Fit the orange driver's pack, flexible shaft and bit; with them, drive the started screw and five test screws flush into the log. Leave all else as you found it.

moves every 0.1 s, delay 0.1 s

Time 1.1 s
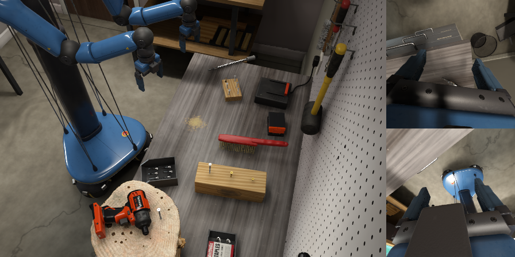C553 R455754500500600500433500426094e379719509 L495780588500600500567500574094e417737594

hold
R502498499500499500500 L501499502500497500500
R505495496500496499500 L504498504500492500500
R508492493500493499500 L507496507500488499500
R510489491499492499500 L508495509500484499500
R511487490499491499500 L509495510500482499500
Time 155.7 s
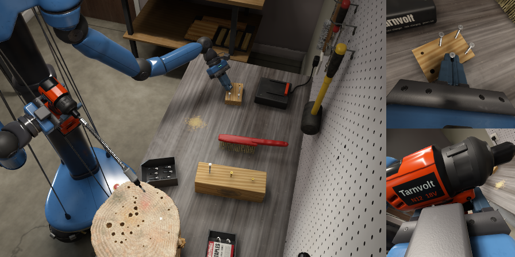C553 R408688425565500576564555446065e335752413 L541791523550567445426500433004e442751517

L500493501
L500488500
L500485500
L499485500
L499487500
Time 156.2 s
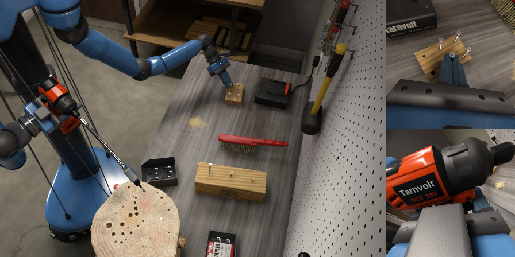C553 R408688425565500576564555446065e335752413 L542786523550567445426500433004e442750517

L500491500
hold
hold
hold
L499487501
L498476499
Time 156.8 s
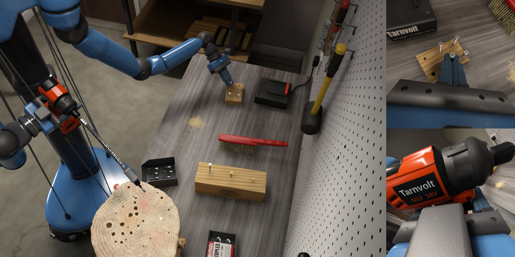C553 R408688425565500576564555446065e335752413 L542783523550567445426500433004e442750517

L495473488500503500500
L491476474499507500500
L486481461499509500500
L483485453499511501500
L481487450498512501500
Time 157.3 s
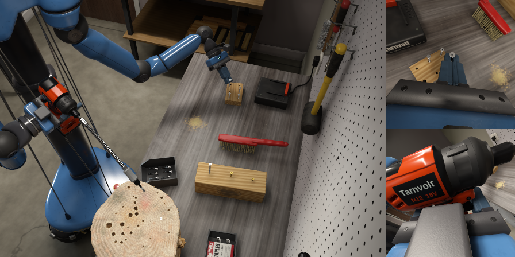C553 R408688425565500576564555446065e335752413 L538771513545567441421500439004e442752514

L481487449498512500500
L481487450499511500500
L480486451499511500500
L480486451499512500500
L480487451499512500500
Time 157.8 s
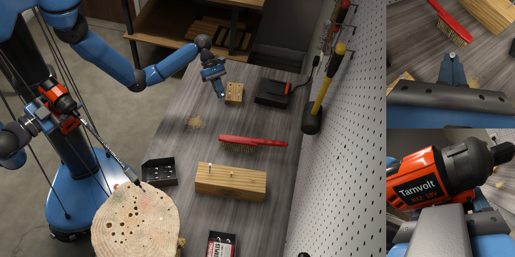C553 R408688425565500576564555446065e335752413 L528764485531567432410499457004e438756504

L480487451499511500500
L479486451498511500500
L479486451498511500500
L480486453499511500500
L479486453499511500500
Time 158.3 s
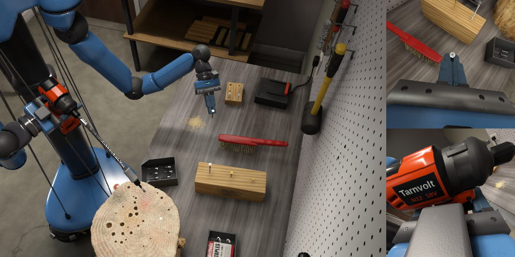C553 R408688425565500576564555446065e335752413 L516757458516565426403498477004e437757495

L479485452499511500500
L479485452499511500500
L478486453499511500500
L478486454499510500500
L478486454499510500500
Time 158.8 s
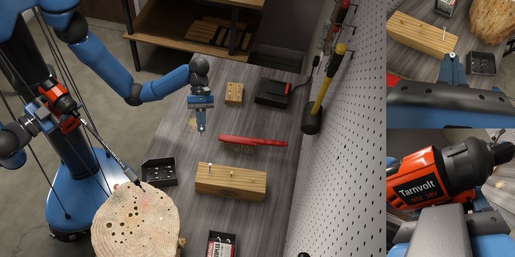C553 R408688425565500576564555446065e335752413 L505750431500565424400498498004e439756485

L478485453499510500500
L477486453499510499500
L478486454499510499500
L477485454499510500500
L477485455499510500500
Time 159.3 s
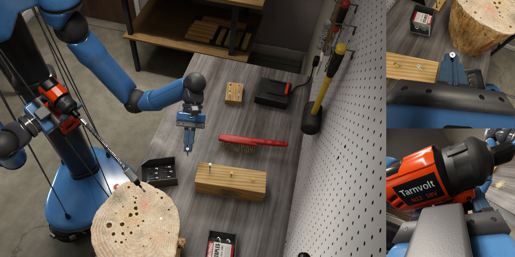C553 R408688425565500576564555446065e335752413 L493743405486564425401499517004e441753473

L477486455499510499500
L476485455499509499500
R499498501 L476485455499509500500
R500500500 L476488455499509500500
R502502498 L475492455499509499500
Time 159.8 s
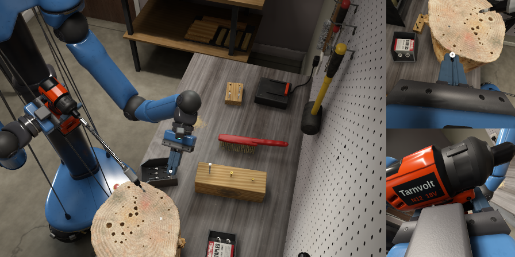C553 R408688425565500576564555446065e335752413 L480735379473563428406499535004e444746458

R504503497 L475497456500508499500
R504504496 L477502460500508499500
R504503496 L486507475
R505504497 L495510492500501500500
R504503498 L499510501
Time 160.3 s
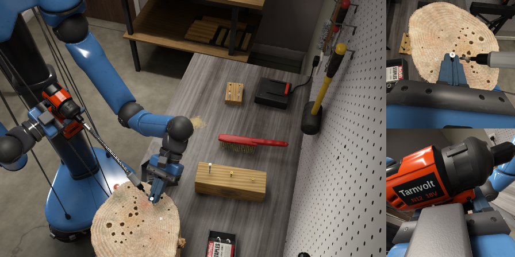C553 R410691422565500576564555446065e334752413 L468735357463564432412501548004e442740446

R503502500 L499507502
R501500500 L499504502
R499498500499501501500
L499499501
hold
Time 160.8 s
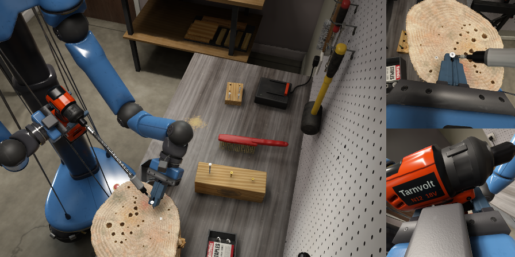C553 R412693421565500576563555446065e334752413 L468739357463564432412500548004e441741447

R499498502
hold
R500498501 L500500501
R502499499 L499502501
R502500498 L499502501
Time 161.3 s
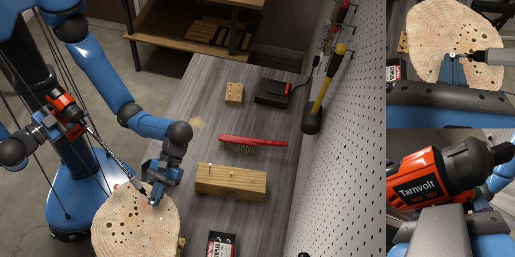C553 R412694421565500576563555445065e334752413 L468739357463564432412500548004e441741446

R501502499 L499502501
R500502500 L499502501
R499502501
R498502502
R497503503
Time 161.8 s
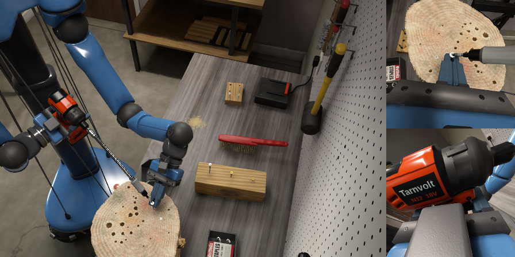C553 R413696420565500576563555445065e334753414 L468741357463564432412500548004e440742447

R496503504
R496502503
R497501502
hold
hold
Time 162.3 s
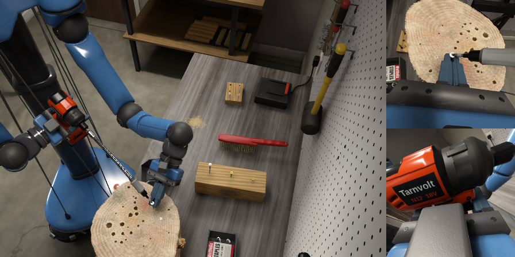C553 R412698421565500576563555445065e332754415 L468741357463564432412500548004e440742447

hold
hold
hold
hold
hold
L499500501500500500532
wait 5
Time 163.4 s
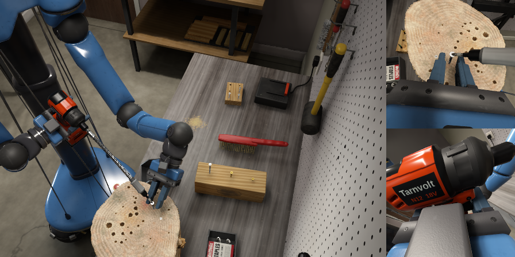C553 R412698421565500576563555445065e332754416 L468741357463564432412500548030e440742447

hold
L499498501
L501496503
L503492507
L503490510497502499500
L501489511491505498500
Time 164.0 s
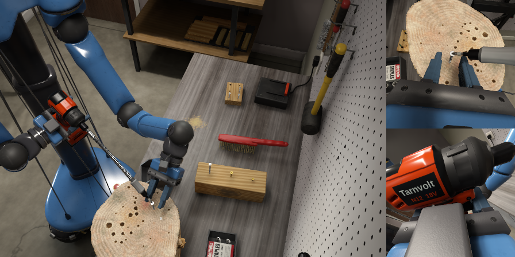C553 R412698421565500576563555445065e332754415 L469739358463564432412500548036e441742447

L498490509486507498500
L496491506484508497500
L496492505484508497500
L495493504484508497500
L495493504484509497500
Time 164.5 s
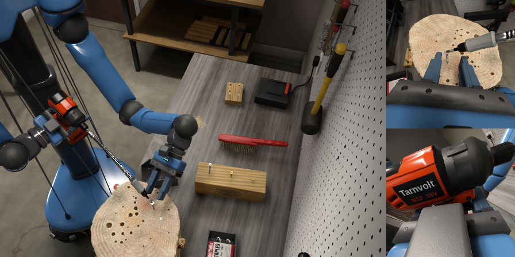C553 R412698421565500576563555445065e332754415 L468735362457548424419517556036e441745453

L495493505484509497500
L495492505484508498500
L495492506484508498500
L495493506484508497500
L494493506484508497500
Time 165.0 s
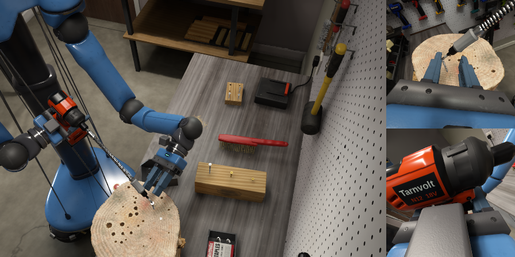C553 R412698421565500576563555445065e332754415 L466731364446526420430538560036e440748457

L494493506484508497500
L495493506484508497500
L495493506484509497500
L495493507484509497500
L495493507484508498500
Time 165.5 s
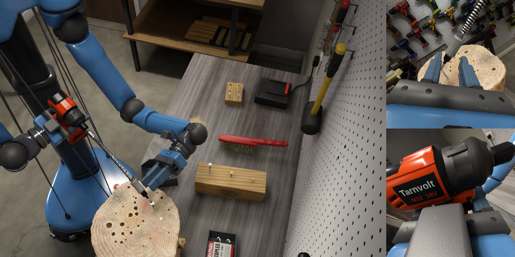C553 R412698421565500576563555445065e332754415 L463728367434506425442560555036e441748458

L495493507484508498500
L494493507484508497500
L493493506484508497500
L489493502488507497500
L483494494494504498500
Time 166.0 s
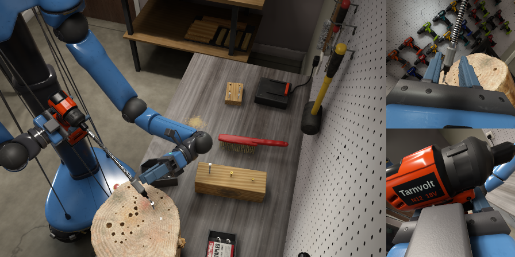C553 R412698421565500576563555445065e332754416 L461725371423487437453578542036e443745456

L481495489
L484496489
R499497501 L489498494
L495499498
hold
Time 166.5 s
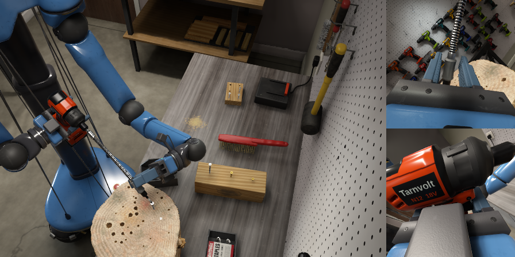C553 R412698421565500576563555445065e332754415 L453723366421485440455580539036e440746453

hold
L499499501500500500464
L499499501
hold
hold
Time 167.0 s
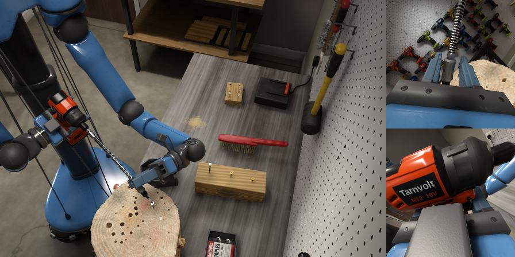C553 R412698421565500576563555445065e332754415 L453723366421485440455580539036e440746453

hold
hold
hold
hold
R503496497498499499500 L501497500502500504500
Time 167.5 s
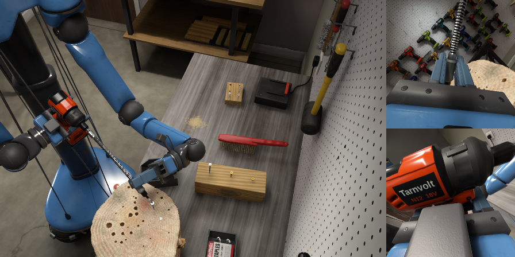C553 R412698421565500576563555445065e332754415 L453723366421485440455580539020e440746453

R508494493497499498500 L502494498506500508500
R513493490497500498500 L504493497509500511500
R516494487498501498500 L505492496511500513500
R518494485498500499500 L506492495512501514500
R518494484498500499500 L506492495512501515500
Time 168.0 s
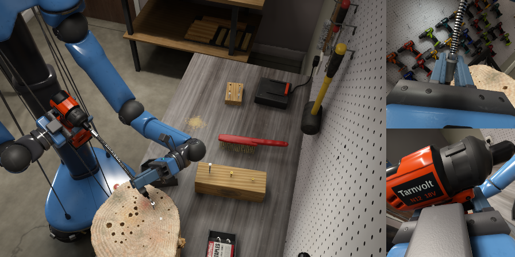C553 R416696417565500576566549443067e336751412 L455720364424481438444568547020e441745453

R518494484499500499500 L506493494512501515500
R518494485499500500500 L506494494512501514500
R518494485499501500500 L506494494512501515500
R518494485499501500500 L506495494512501515500
R518494485499500500500 L506496494512501515500
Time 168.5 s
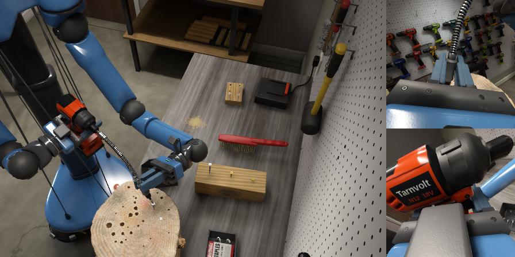C553 R425693410565501576569542441067e342744406 L460716360430476433430540559020e442744451

R518494485499500500500 L507497494512501515500
R518494485499500500500 L508499493513501514500
R517493486499500500500 L508500493512501514500
R515494488499500500500 L505502495509500510500
R511494491499500500500 L503503498506500506500
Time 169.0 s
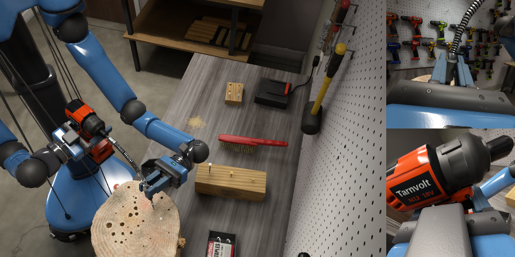C553 R434690402565501576571536439067e348736401 L465714356436473428424508565020e443742450

R506496496
hold
hold
R500499499 L499504500
hold
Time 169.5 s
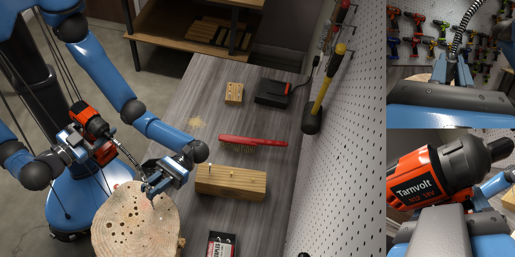C553 R437688400565501576571535439066e350733399 L466714355437473427424501565020e443742450

hold
R502501499501500500500 L500505500
R502502498 L500506500
L500507500
R501499499501500502490 L500508500
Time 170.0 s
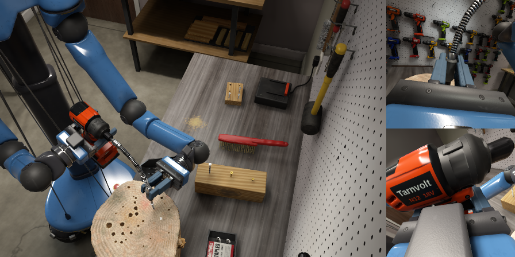C553 R437689400565500576572534439066e350733400 L466714355437473427424501565020e443742450

R502500499501500502490
R502501499501500502490
R502501498501500502496 L500509501
R501501499
R501502499
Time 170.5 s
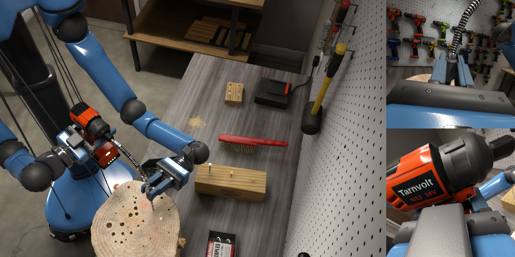C553 R437689400565500576572534439062e350733400 L466714355437472427424501565020e443742450

L499509500
R502502497 L500510500
R502505497501500502504
R502505498
L499510500
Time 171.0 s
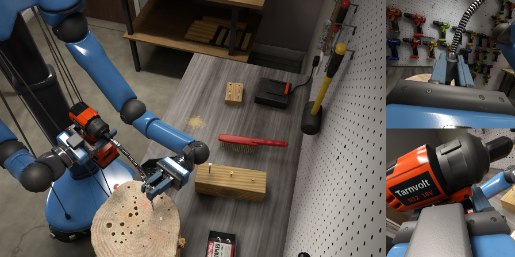C553 R437690400565500576572534439067e350734400 L466715355437472427424501565020e444742450

R502500498
hold
L500510499
L500510499
hold
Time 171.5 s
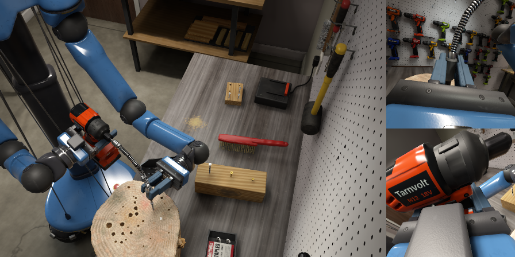C553 R437691400565500576571534439067e350734400 L466715355437472427424501565020e443742450

hold
R502500498
R503500498 L501510499
hold
R502500498501500502492
